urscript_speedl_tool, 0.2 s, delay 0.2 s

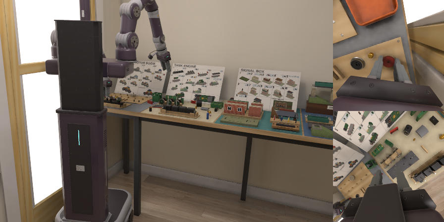R 9 249 2014, 25 90 35, 59 14 -79, 40. L -450 494 2239, 0 100 -1, -63 1 78, 32. Base. Camera 507, 1 26 97, 100 -3 0

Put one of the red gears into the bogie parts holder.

speedl(in_tool([0.000, 0.000, 0.000, 0.00, 0.00, 0.00]), a=5) # right
rq_move(146) # right
speedl(in_tool([0.001, 0.001, 0.004, 0.00, 0.00, 0.00]), a=5) # left
rq_move(128) # left
set_base([0.000, 0.000, 0.00])
